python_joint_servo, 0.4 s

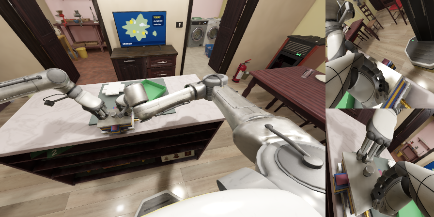R joints 70 38 -77 124 32 -77 69, 579 34 121, 14 -3 -99, 83 55 10, 24, tips 15 31 133, 27 72 135, 7 71 134, -11 44 65. L joints 77 61 -73 104 120 -66 -73, 598 171 121, 15 -1 -99, 51 85 7, 24, tips 15 -29 134, 25 -70 135, 7 -69 134, -11 -44 67. Torso joints 730. Base. Head -19 46. Camera 134 -25 570, 66 -22 -72, -32 -95 0
right.servo_j([1.220, 0.663, -1.336, 2.171, 0.562, -1.342, 1.213])
right.gripper.move(0.024)
right.move_thumb(0.015, 0.031, 0.133)
right.move_index(0.027, 0.072, 0.135)
right.move_middle(0.007, 0.071, 0.134)
right.move_ring(-0.011, 0.044, 0.065)
left.servo_j([1.343, 1.071, -1.269, 1.807, 2.100, -1.152, -1.280])
left.gripper.move(0.024)
left.move_thumb(0.015, -0.029, 0.134)
left.move_index(0.025, -0.070, 0.135)
left.move_middle(0.007, -0.069, 0.134)
left.move_ring(-0.011, -0.044, 0.067)
torso.move(0.730)
base.move(0.000, 0.000, 0.000)
head.move(-0.325, 0.798)

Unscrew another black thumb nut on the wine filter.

right.servo_j([1.390, 0.793, -1.427, 2.073, 1.103, -0.795, 0.338])
right.gripper.move(0.010)
right.move_thumb(0.018, 0.064, 0.120)
right.move_index(0.023, 0.053, 0.129)
right.move_middle(0.006, 0.055, 0.128)
right.move_ring(-0.011, 0.045, 0.061)
left.servo_j([1.336, 1.254, -1.438, 2.113, 1.603, -0.611, -0.306])
left.gripper.move(0.010)
left.move_thumb(0.018, -0.056, 0.125)
left.move_index(0.024, -0.057, 0.131)
left.move_middle(0.006, -0.058, 0.130)
left.move_ring(-0.011, -0.045, 0.062)
head.move(-0.324, 0.798)
